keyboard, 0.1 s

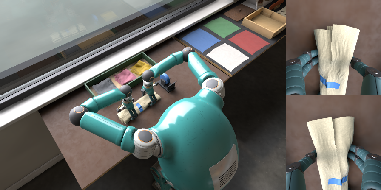R 16 1099 791, 0 100 -1, 65 -1 -76, 74, tips 0 -46 146, 12 45 147, -12 45 147. L -110 1098 679, 2 100 0, -65 1 76, 72, tips 0 45 145, 12 -44 146, -12 -45 147. Base. Camera 1119, -2 80 60, 100 2 0

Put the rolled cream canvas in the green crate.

R> x18 thumb 0 4 -1 index 0 -3 0 middle 0 -3 0 L> z4 thumb 0 1 0 index 0 -2 0 middle 0 -1 0
